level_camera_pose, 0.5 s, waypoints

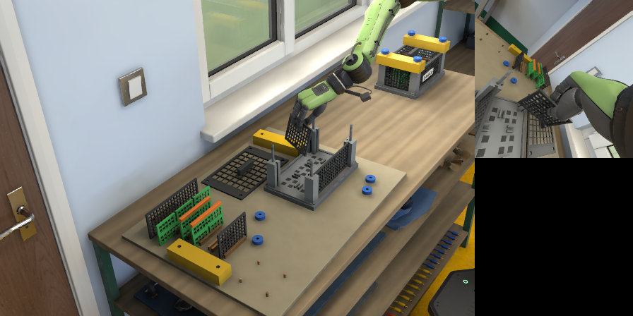R 135 830 1406, -39 91 12, -83 -29 -47, 0, tips 15 39 124, 23 54 125, 7 54 125, -10 43 56. Base. Camera 1037, -3 55 83, 100 6 0
R534707602461591512417471453000t500500500i500500500m500500500r500500500 B500500500

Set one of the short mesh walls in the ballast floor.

R526694581474596511441494419000t501513495i498493497m499493497
